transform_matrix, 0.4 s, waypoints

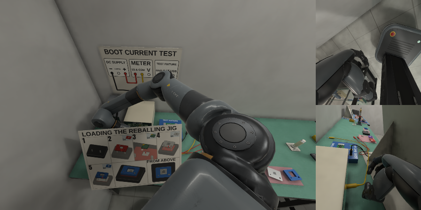R 459 -211 843, 6 -38 -92, -97 -25 4, 11, tips 17 27 107, 26 66 109, 6 44 75, -13 40 66. L 102 226 724, -66 -65 -39, 0 -52 85, 29, tips 17 -15 108, 27 -77 109, 6 -44 75, -13 -40 67. Base. Head -43 45. Camera 110 -55 1445, 52 -49 -70, -68 -73 0
right matrix: 0.247 -0.967 0.059 0.459 -0.891 -0.250 -0.378 -0.211 0.380 0.041 -0.924 0.843; gripper: 0.011; thumb: 0.017 0.027 0.107; index: 0.026 0.066 0.109; middle: 0.006 0.044 0.075; ring: -0.013 0.040 0.066
left matrix: 0.756 0.003 -0.655 0.102 -0.558 -0.522 -0.645 0.226 -0.344 0.853 -0.393 0.724; gripper: 0.029; thumb: 0.017 -0.015 0.108; index: 0.027 -0.077 0.109; middle: 0.006 -0.044 0.075; ring: -0.013 -0.040 0.067
base: 0.000 0.000 0.000
head: -0.749 0.777

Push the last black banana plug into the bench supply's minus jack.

right matrix: 0.285 -0.949 0.134 0.409 -0.951 -0.298 -0.082 -0.294 0.117 -0.104 -0.988 0.935; gripper: 0.012
left matrix: 0.756 0.003 -0.655 0.102 -0.557 -0.523 -0.645 0.225 -0.344 0.852 -0.393 0.724; thumb: 0.017 -0.015 0.109
head: -0.747 0.777
